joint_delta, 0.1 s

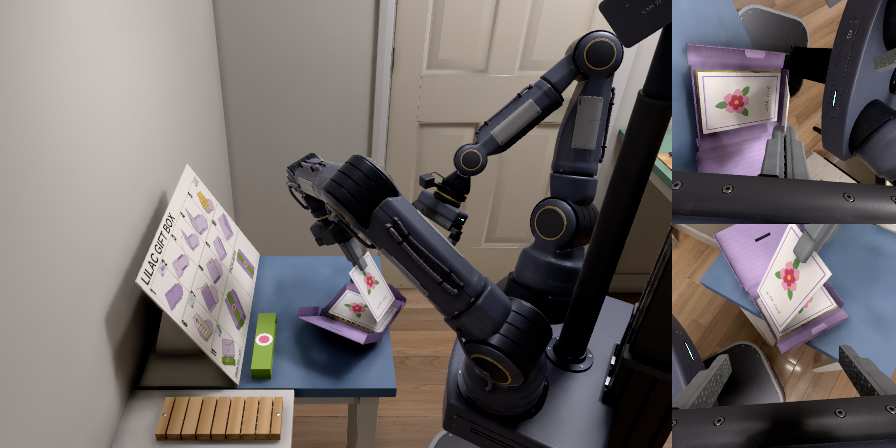R joints 23 9 43 137 2 21 -52, 323 -51 141, 22 52 -83, 92 -39 0, 110. L joints -7 49 20 78 -15 94 -52, 409 57 136, -57 -2 -82, -82 -3 57, 0. Torso joints 471. Base. Camera -30 903 880, 42 -71 -56, -86 -52 1

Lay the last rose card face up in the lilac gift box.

L506512495520493469498500 B500500500
